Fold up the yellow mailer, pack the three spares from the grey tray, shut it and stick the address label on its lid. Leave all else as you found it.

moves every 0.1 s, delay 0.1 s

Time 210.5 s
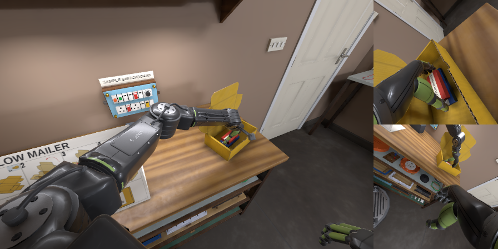C540 R589616264500600500468500595063t515508625i521586625m504586625r487586621l473588609e618557169 L557641388487598515425500434096t515512623i521395624m504395625r487394622l472397603e479568335 E531540

L498481499
L498473499
L498475499
L499487499
hold
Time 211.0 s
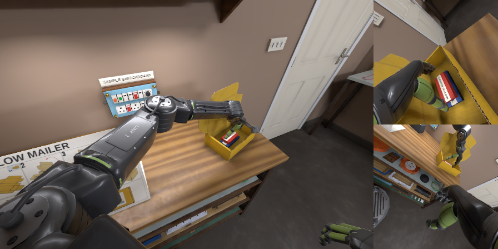C540 R589616264500600500468500595063t515508625i521586625m504586625r487586621l473588609e618557169 L557630388487598516425501434096t515512623i521395624m504394625r487394622l472397603e477563337 E531540

hold
L498499500
L498496499
L498485499
L498473500
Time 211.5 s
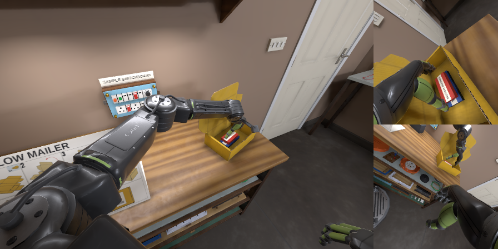C540 R589616264500600500468500595063t515508625i521586625m504586625r487586621l473588609e618557169 L557630388487598515425500434096t515512623i521395624m504395625r487394622l472397603e477562337 E531540

L498468499
Re500501502 L498466498500499500500e499481501
L498453498500494499500e500472500
L496440498500488499500
L493435494499486498500
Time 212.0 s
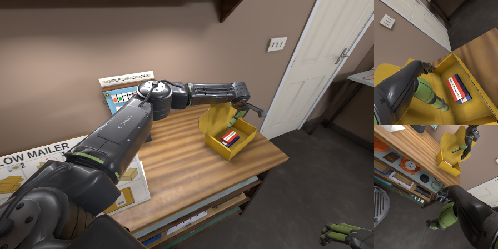C540 R589616264500600500468500595063t515508625i521586625m504586625r487586621l473588609e618557169 L557608388487598515430501429096t515512623i521395624m504394625r487394622l472397603e475552337 E531540

L491435492499485498500
L486437489499485499500e497466494
L481441483499485499500e492467494
L470453475500485498500e478471497
L460468466500485498500e467477499
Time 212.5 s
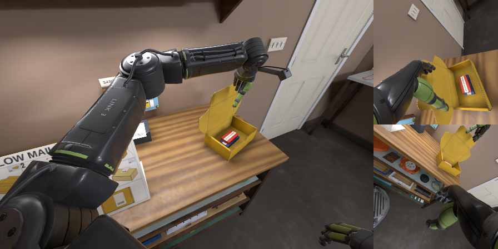C540 R589616264500600500468500595063t515508625i521586625m504586625r487586621l473588609e618557169 L550575382486599510452502412096t515512623i521395624m504394625r487394622l472397603e471534336 E531540

L452482461499485499500e461484500
L451492459499485499500e463489499
L460498465499488499500
L470501474499491500500
L484501486499495500500
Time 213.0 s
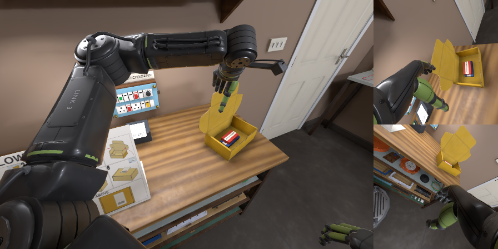C540 R589616264500600500468500595063t515508625i521586625m504586625r487586621l473588609e619557170 L528568362488599507476504403096t515512623i521395624m504394625r487394622l472397603e452525335 E531540

hold
L499500499
hold
hold
hold
hold
